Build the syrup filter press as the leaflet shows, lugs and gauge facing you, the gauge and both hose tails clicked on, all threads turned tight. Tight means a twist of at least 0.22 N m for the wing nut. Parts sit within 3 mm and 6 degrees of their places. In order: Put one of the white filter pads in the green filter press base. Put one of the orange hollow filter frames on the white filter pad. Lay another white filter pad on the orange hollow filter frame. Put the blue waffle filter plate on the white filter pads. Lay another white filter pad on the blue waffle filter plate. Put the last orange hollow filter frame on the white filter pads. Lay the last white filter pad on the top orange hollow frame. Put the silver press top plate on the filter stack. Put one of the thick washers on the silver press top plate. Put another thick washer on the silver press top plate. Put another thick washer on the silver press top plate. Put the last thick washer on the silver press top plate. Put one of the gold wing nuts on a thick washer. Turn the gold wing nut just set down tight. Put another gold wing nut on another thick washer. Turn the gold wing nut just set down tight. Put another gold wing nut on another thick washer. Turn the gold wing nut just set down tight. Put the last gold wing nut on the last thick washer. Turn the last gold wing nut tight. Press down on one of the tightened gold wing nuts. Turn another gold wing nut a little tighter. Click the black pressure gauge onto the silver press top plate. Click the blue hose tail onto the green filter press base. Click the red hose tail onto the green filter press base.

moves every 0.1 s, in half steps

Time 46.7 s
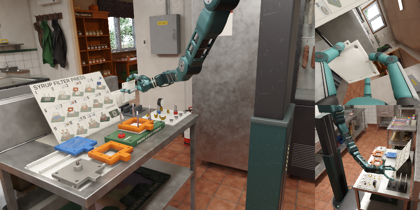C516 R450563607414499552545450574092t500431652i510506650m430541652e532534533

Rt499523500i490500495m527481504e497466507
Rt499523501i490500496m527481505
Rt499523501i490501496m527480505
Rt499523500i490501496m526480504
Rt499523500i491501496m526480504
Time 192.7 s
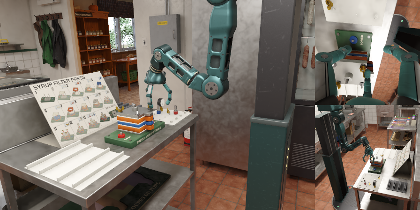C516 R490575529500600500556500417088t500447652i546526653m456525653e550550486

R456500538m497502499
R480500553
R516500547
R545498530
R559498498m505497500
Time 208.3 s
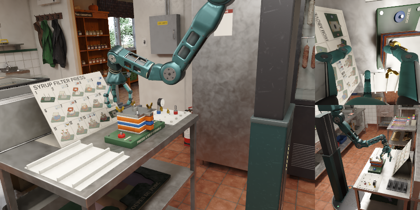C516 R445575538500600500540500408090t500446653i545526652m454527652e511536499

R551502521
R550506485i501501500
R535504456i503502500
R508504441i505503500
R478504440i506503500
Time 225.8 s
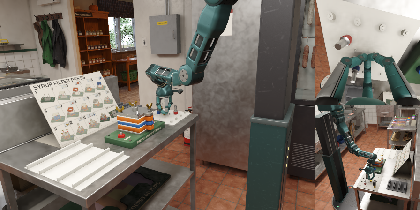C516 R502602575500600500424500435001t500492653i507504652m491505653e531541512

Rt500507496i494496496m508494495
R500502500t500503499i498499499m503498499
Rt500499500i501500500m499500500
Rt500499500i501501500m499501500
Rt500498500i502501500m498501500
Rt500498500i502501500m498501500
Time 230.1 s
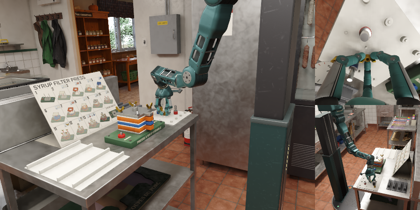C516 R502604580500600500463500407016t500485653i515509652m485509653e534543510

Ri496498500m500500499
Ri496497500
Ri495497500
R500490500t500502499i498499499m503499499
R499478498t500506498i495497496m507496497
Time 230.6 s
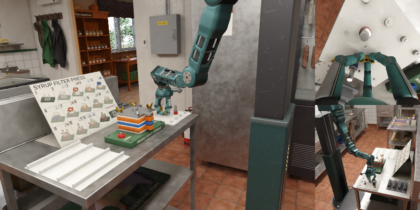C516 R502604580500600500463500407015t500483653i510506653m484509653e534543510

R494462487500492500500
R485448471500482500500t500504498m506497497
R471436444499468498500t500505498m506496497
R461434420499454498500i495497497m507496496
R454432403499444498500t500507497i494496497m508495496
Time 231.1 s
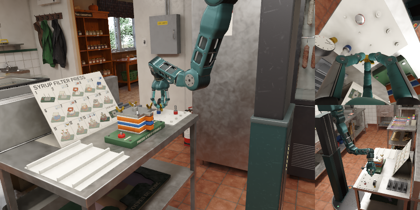C516 R496590569500600500484500401012t500485652i510506651m486508652e536545503

R452432392499440498500i493496496m510495495
R451434390499438498500t500508496i492495496m510494495
R451436390499436498500
R451438388497434499500
R452444385498434501500
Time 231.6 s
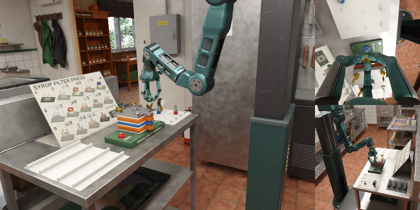C516 R483572541501600501539501408012t500485652i509505651m486508652e538548493

R455456378498434501500
R459468375497434499500
R465486379496438501500
R469500388496442501500
R476508412496454501500
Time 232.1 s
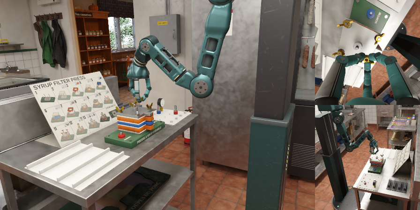C516 R473566509500600501583500444012t500485652i509505651m486508652e539548487

R483510441497470502500
R492508471497486502500
Rt500506497i496498498m508496496
Rm508497496
Rm508497496
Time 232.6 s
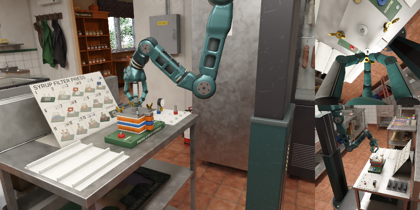C516 R471567502499600500590500456012t500485652i510506651m486508652e540549485

Rm508497496
R500504500499500503500
R503508501
R506510501501500504500
R503510501501500504500
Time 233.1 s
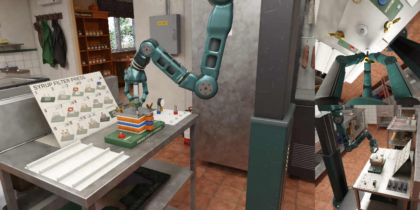C516 R472568502497600499590502456012t500485652i510506651m486508652e542549485

R501510502i496498498m508497496
R501512502m508497496
R500512500m508497496
R500512500m508497496
R500510500m508497496
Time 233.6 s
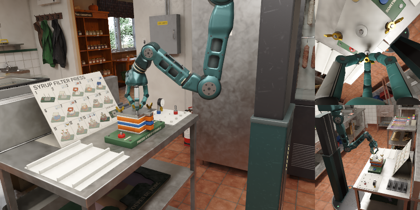C516 R472571502496600499590503456012t500485652i510506651m486508652e545549485

R500510500m508497496
R500512500m508497496
R500512500i496498498m508497496
R500510500m508497496
R500510500m508497496
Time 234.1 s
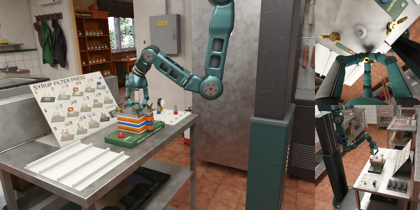C516 R472574502496600499590503456012t500485652i510506651m486508651e547549484

R500508500m508497496
Ri495498498m509497496
Rt500507497i494497497m510497496
Rt500508497i493497497m511496496
Rt500507497i494497497m510496496
Rt500503499i497499499m504498498
R500500500t500499500i501500500m500500499
Rt500499500i501501500m499501500
R498498501t500498500i502501500m498501500
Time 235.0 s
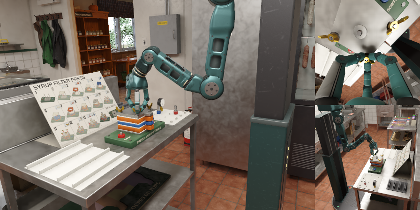C516 R472575502496600499590503456014t500484652i511506652m484509652e547549484

R498498501499500498500t500498500i502501500m498501500
R500496500501500497500t500495500i505503500m496502500
R507498500502500496500t500490500i512507500m491505500
R517498500501500497500t500485501i516509501m486508501
R528500502501500497500t500482500i518510501m484509501
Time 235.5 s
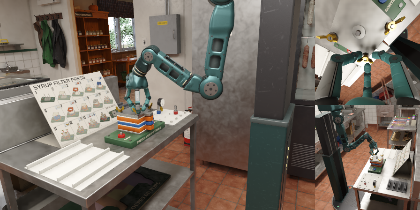C516 R473574502498600500590501456035t500474652i521512652m476514652e547549484

R534500500501500497500t500481500i518510501m483510501
R537500497501500497500t500481500i517510500m483510500
R539500493t500485500i515509500m486508500
R538500488m492504500
R533500484
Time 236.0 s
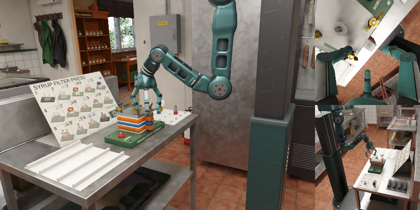C516 R483574501500600500590500456087t500448653i544526653m454526653e555550483

R526502485t500498500
R519504485
hold
R502502496
R500500500
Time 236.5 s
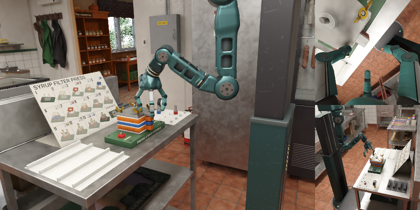C516 R487575498500600500590500456090t500447653i546527653m454527653e560550482

hold
hold
hold
R505500487
R507500471
R492500457
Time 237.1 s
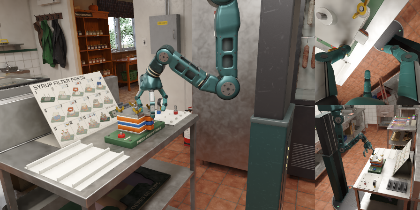C516 R488575495500600500590500456091t500445653i546527653m454527653e561550482

R471500454t500502500
R456500475
R449500504
R465502534
R490502553t500497500
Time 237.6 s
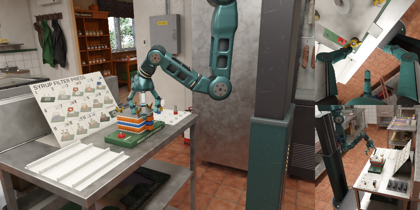C516 R479575492500600500590500456089t500449652i546527653m454527653e553550483

R522500553
R543500538t500497500
R552500508
R545500476
R520500452t500503500
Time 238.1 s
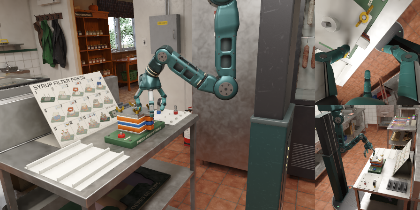C516 R488575498500600500590500456093t500443652i546527653m454527653e561550482

R495500443t500504500
R466500455t500505500
R450500477
R450502508t500501500
R465502537t500499500
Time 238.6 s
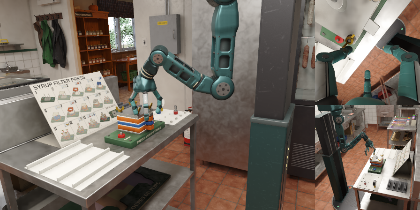C516 R481575490500600500590500456088t500450652i546527653m454527653e554550483

R493500553t500497500
R520500554
R544500535t500497500
R555500508t500499500
R545500476
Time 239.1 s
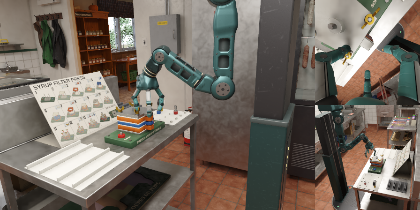C516 R486575500500600500590500456092t500444652i546527653m454527653e559550482

R523500452t500503500
R491502445t500504500
R467502452
R451500478t500503500
R450500508
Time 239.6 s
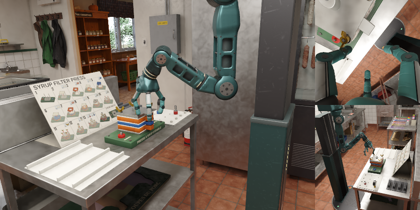C516 R483576490500600500590500456089t500449652i546527653m454527653e557550483

R467500537t500499500
R492500555t500497500
R521500551t500496500
R543500538t500497500
R552500508
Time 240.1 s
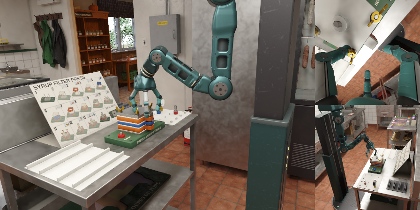C516 R483576499500600500590500456092t500444652i546527653m454527653e556550483

R546502478
R521502454t500503500
R495500443t500505500
R466500455
R450500477t500504500
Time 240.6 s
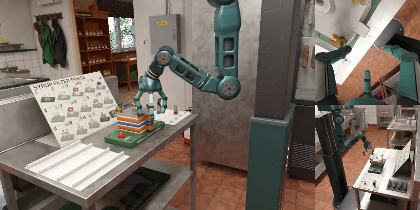C516 R486576490500600500590500456089t500448652i546527653m454527653e560550483

R451502510
R465502537t500499500
R495500552t500497500
R522500553t500495500
R538498534
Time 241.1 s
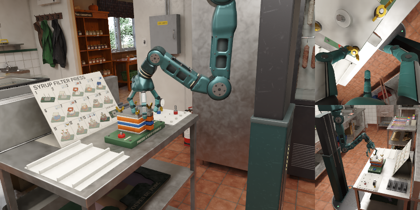C516 R480576498500600500590500457090t500447652i546527653m454527653e554550483

R543496506t500499500
R541496474
R533496460t500503500
R511496485t500505500
R490498517t500506500
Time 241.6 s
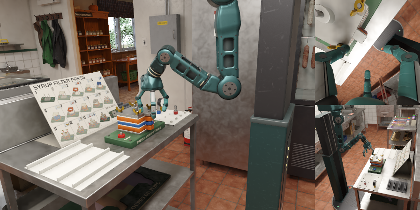C516 R489575496500600500590500456092t500444652i546527653m454527653e562550482

R487500524t500505500
Rt500501500
hold
Rt500499500
Rt500499500
